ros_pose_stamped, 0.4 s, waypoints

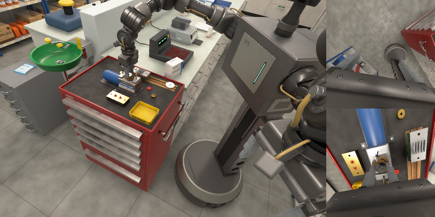R 616 -245 999, 0 0 -100, -62 -78 0, 31. L 421 478 1256, 0 0 -100, 0 -100 0, 110. Camera 664 564 1576, -22 -66 -72, -97 21 10
right_pose: {position: {x: 0.6156, y: -0.2454, z: 0.9989}, orientation: {x: -0.944, y: 0.330, z: 0.000, w: 0.000}}
right_gripper: {position: 0.0308}
left_pose: {position: {x: 0.4206, y: 0.4778, z: 1.2555}, orientation: {x: 1.000, y: 0.000, z: 0.000, w: 0.000}}
left_gripper: {position: 0.1100}

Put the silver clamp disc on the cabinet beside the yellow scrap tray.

right_pose: {position: {x: 0.6107, y: -0.2367, z: 1.0694}, orientation: {x: -0.915, y: 0.403, z: -0.001, w: 0.001}}
right_gripper: {position: 0.0002}
left_pose: {position: {x: 0.4203, y: 0.4780, z: 1.2556}, orientation: {x: 1.000, y: 0.000, z: 0.000, w: 0.000}}
